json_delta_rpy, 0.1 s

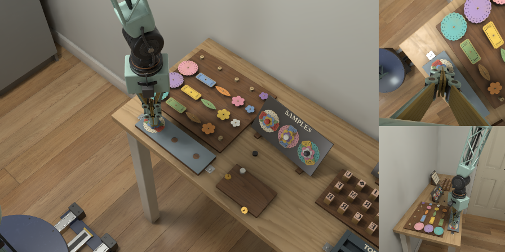R 622 -244 52, 0 0 -100, 71 -71 0, 0. Base. Camera 75 -903 1185, 43 40 -81, 67 -74 -1

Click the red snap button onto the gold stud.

{"arm": {"position": {"x": 0.6, "y": -2.2, "z": 6.4}, "grip": 0.12}}
